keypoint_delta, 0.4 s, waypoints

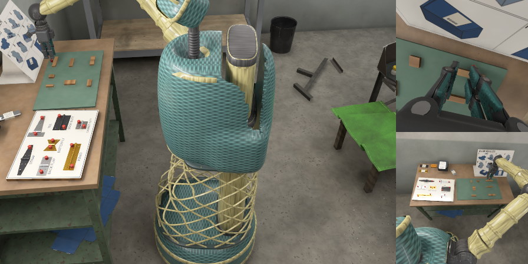R -786 1132 1879, 0 100 -1, -8 1 100, 24. Base. Camera 1208, 0 67 74, 100 0 0

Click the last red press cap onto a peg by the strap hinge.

R489508528499501502500501502
